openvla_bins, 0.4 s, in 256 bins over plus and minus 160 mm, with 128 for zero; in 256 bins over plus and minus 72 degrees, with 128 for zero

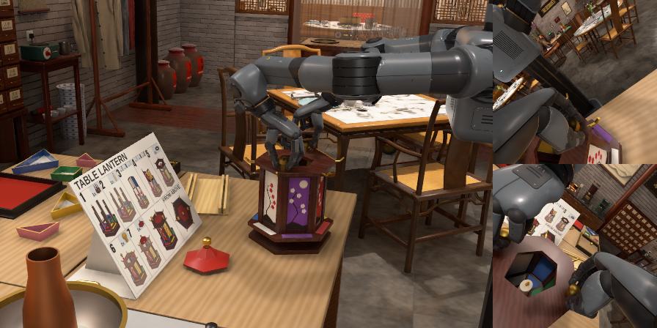R 167 -61 1546, -3 94 33, -94 -14 32, 18, tips 16 29 124, 25 64 125, 6 64 124, -14 42 56. L 93 -4 1401, -3 94 34, -97 -10 22, 15, tips 17 -30 123, 25 -62 125, 6 -62 124, -13 -42 58. Base. Camera 712, 3 -94 -33

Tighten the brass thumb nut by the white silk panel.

128 128 128 128 128 128 8 128 129 128 127 127 128 128 128 128 128 128 128 128 127 128 128 128 128 38 128 128 128 128 128 128 128 127 127 128 129 130 128 128 128
